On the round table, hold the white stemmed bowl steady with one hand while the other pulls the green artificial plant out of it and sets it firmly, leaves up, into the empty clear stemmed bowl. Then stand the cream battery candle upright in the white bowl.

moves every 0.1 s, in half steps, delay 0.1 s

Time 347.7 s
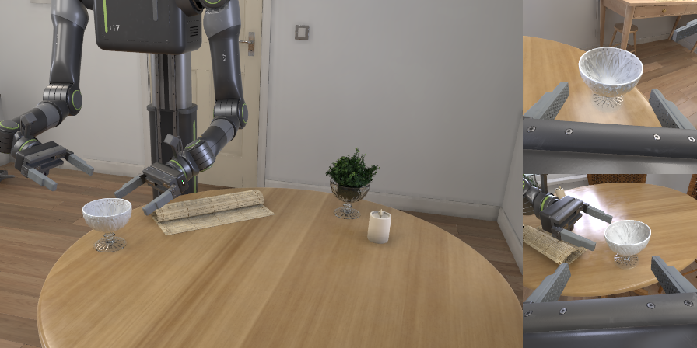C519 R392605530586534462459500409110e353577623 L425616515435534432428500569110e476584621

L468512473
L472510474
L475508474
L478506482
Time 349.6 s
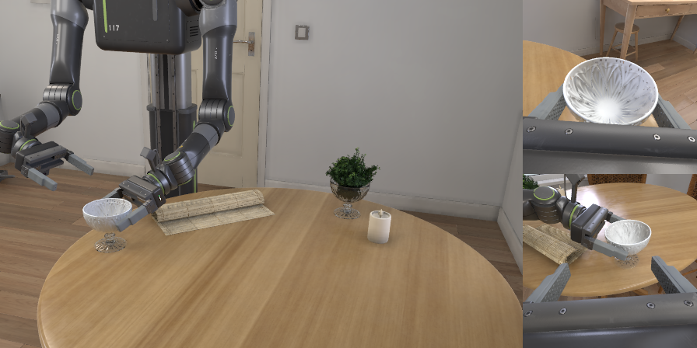C519 R392605530586534462460500409110e353577623 L416620505435534432428500569102e469583612

L542480496497494500500
L569486496497492500500
L586494498500490500500
L590496497500490500500
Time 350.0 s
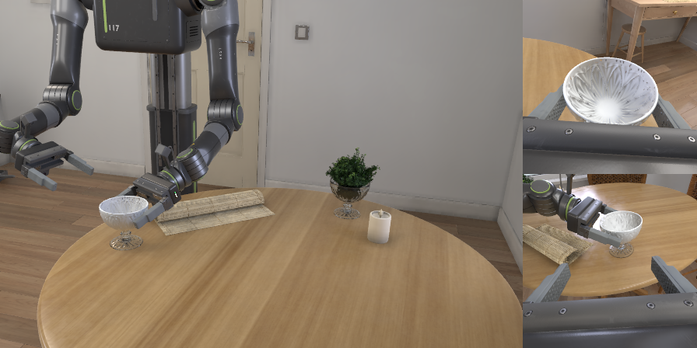C519 R392605530586534462460500409110e353577623 L430617504439534428424500565102e479582614

L590498497500488500500
L590496497500486500500
L593498499500486500500
L592498501499486499500
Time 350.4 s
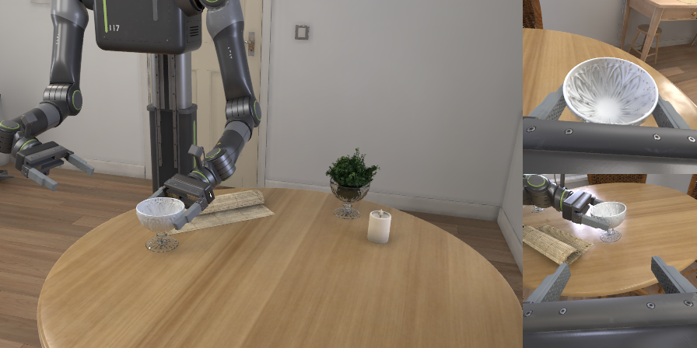C519 R392605530586534462460500409110e353577623 L451617503446534423418500557102e491580616

L592498501499484499500
L592496501499482501500
L592498504500480500500
L592498504500480500500
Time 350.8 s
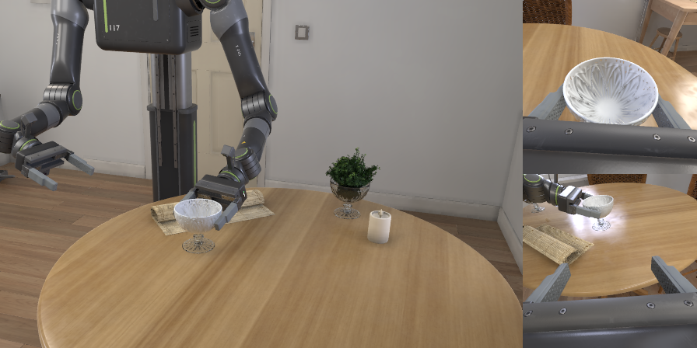C519 R392605530586534462460500409110e353577623 L472618503457534417411500546102e502577619

L592496506500478500500
L594496508499476499500
L592496509497474500500
L594498511497472500500
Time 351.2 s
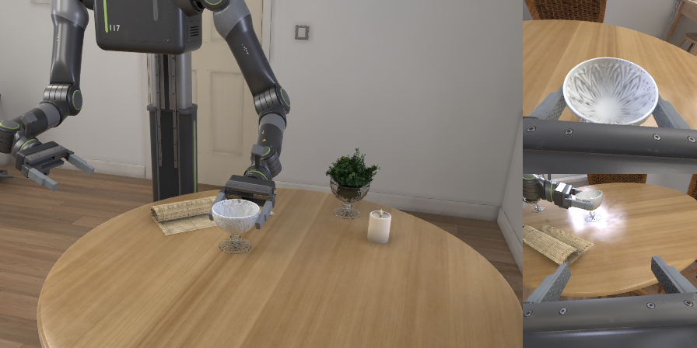C519 R392605530586534462460500409110e353577623 L493618504472534410404500529102e511573623

L594498511499470499500
L590496509500468500500
L577494506499464501500
L555496502499462499500
